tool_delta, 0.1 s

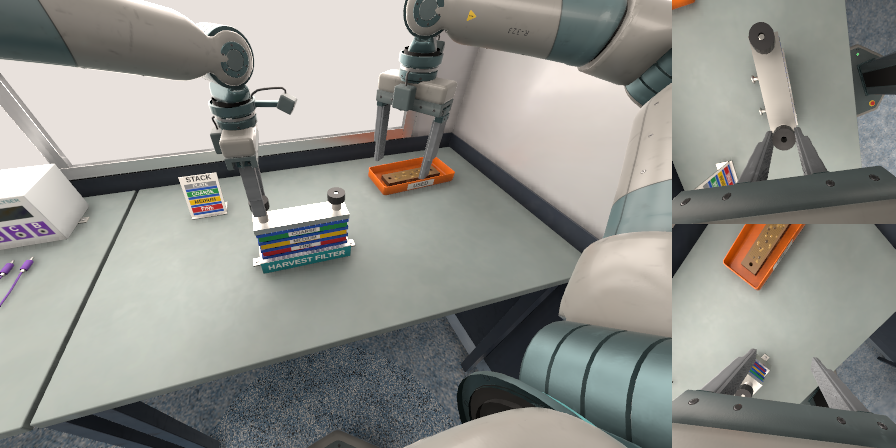R 140 290 500, 0 100 -1, 75 0 -67, 100. L -158 337 420, 1 100 0, 20 -1 -98, 38. Base. Head -26 43. Camera 519, 0 69 73, 100 0 0

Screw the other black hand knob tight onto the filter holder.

R500500500 L500500506500500500491 B500500500
